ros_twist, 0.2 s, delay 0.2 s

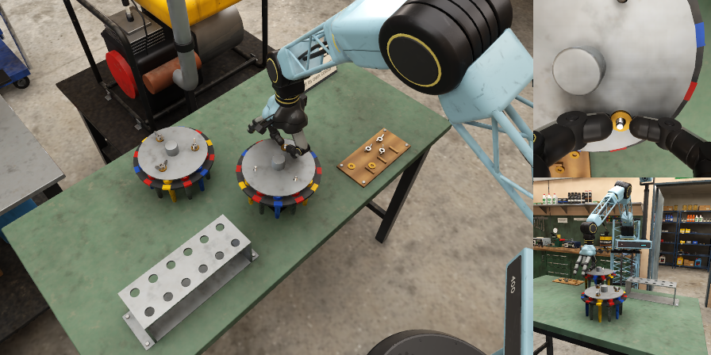R 715 -344 156, 0 0 -100, 87 -48 0, 15, tips 0 -21 158, 30 110 168, 0 17 160, -30 110 168. Base. Camera 499 382 1036, 21 -56 -80, -94 -35 0

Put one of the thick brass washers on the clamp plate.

twist: {linear: {x: 0.000, y: 0.000, z: 0.008}, angular: {x: 0.00, y: 0.00, z: 0.00}}
gripper: {position: 0.013}
thumb: {thumb_x: 0.000, thumb_y: -0.010, thumb_z: 0.005}
index: {index_x: 0.000, index_y: 0.000, index_z: 0.000}
middle: {middle_x: 0.000, middle_y: 0.015, middle_z: 0.006}
ring: {ring_x: 0.000, ring_y: 0.000, ring_z: 0.000}
cmd_vel: {linear: {x: 0.000, y: 0.000}, angular: {z: 0.00}}
